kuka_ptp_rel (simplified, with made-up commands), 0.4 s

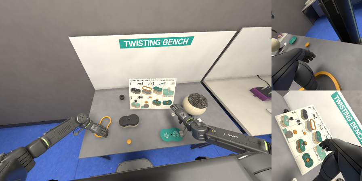R joints -23 74 -28 122 -34 -36 84, 392 -328 192, 40 -15 -91, 89 29 34, 81, tips 13 -22 97, 18 101 97, 3 102 98, -11 102 95, -24 99 77. L joints 27 47 -61 76 96 -65 -106, 366 239 56, 0 0 -100, 40 91 0, 81, tips 12 16 100, 18 -94 101, 3 -95 103, -11 -95 99, -23 -92 82. Torso joints 928. Base. Head -7 49. Camera 130 -10 795, 65 -8 -75, -12 -99 0

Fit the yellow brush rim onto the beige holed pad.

R: PTP_REL {A1 0.34, A2 -0.15, A3 -0.14, A4 -0.20, A5 0.34, A6 0.18, A7 -0.32}
L: PTP_REL {A1 0.15, A2 -0.21, A3 -0.02, A4 -0.35, A5 0.03, A6 -0.14, A7 -0.09}
SET_base({forward 8.2, left -4.5, turn_left -0.24})
